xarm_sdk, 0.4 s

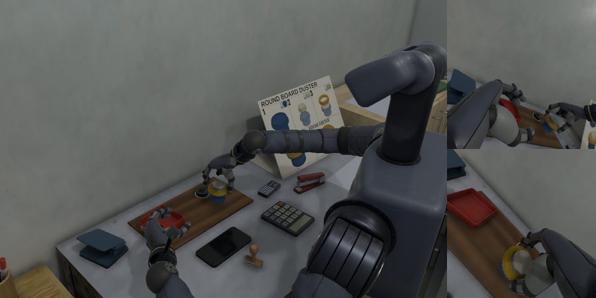R 578 -224 850, 3 1 -100, 100 0 3, 60, tips 12 10 124, 24 85 126, 7 85 125, -10 43 56, -22 42 51. L 542 52 925, 1 -97 -23, -99 3 -16, 50, tips 15 -15 124, 24 -79 125, 6 -79 125, -10 -41 66, -21 -39 59. Camera -23 788 1678, 43 -75 -50, -86 -51 1
right.set_servo_cartesian([577.6, -224.4, 850.2, 178.1, -0.6, 90.0])
right.set_gripper_position(531)
right.move_thumb(12.1, 9.8, 124.2)
right.move_index(23.9, 84.9, 125.5)
right.move_middle(6.6, 84.6, 125.4)
right.move_ring(-10.3, 43.0, 56.2)
right.move_little(-21.8, 41.6, 50.7)
left.set_servo_cartesian([542.3, 51.5, 924.6, -146.0, -73.6, -124.8])
left.set_gripper_position(439)
left.move_thumb(15.2, -14.5, 124.2)
left.move_index(23.7, -79.4, 125.2)
left.move_middle(5.9, -78.7, 125.1)
left.move_ring(-9.7, -40.5, 65.8)
left.move_little(-21.1, -39.4, 59.3)

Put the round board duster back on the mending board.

right.set_servo_cartesian([580.1, -236.6, 811.6, 179.3, 1.2, 89.9])
right.set_gripper_position(395)
right.move_thumb(18.1, 53.8, 112.2)
right.move_index(20.9, 60.5, 121.7)
right.move_middle(6.5, 63.2, 120.3)
right.move_ring(-10.6, 42.5, 55.9)
right.move_little(-21.4, 41.6, 50.6)
left.set_servo_cartesian([535.8, 125.4, 925.3, -141.6, -74.0, -126.9])
left.set_gripper_position(440)
left.move_thumb(15.4, -14.5, 124.2)
left.move_index(23.9, -79.4, 125.2)
left.move_middle(6.0, -78.6, 124.7)
left.move_ring(-9.8, -40.7, 65.7)
left.move_little(-20.8, -39.4, 59.4)
